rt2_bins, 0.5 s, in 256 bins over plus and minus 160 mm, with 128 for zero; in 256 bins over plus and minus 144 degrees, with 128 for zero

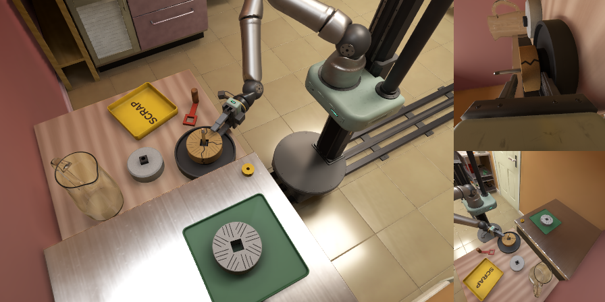R 596 20 73, 90 41 -12, -11 -5 -99, 50. Base. Camera 858 595 944, -25 -48 -84, -88 48 0

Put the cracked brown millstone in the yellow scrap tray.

0 128 128 128 128 127 128 231 128 128 128
